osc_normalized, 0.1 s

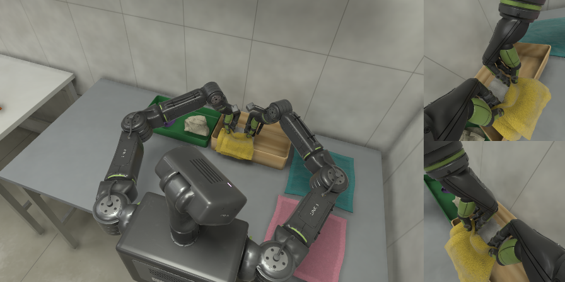R 589 -47 121, -26 23 -94, 90 42 -15, 1, tips 12 39 124, 22 52 126, 5 58 126, -12 47 122, -27 49 109. L 590 29 120, -19 -3 -98, -85 51 15, 3, tips 20 -33 125, 22 -52 126, 5 -49 124, -13 -47 121, -27 -49 109. Base. Camera -237 -132 972, 64 19 -74, 31 -95 3

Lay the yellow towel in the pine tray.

[0.059, 0.002, -0.036, 0.002, -0.019, 0.004, 1.00, 0.000, 0.000, 0.000, 0.000, 0.000, 0.000, 0.000, 0.000, 0.000, 0.000, 0.000, 0.000, 0.000, 0.000, 0.000, 0.057, 0.000, -0.036, -0.001, -0.023, 0.000, 1.00, 0.000, 0.000, 0.000, 0.000, 0.000, 0.000, 0.000, 0.000, 0.000, 0.000, 0.000, 0.000, 0.000, 0.000, 0.000, 0.000, 0.000, 0.000]
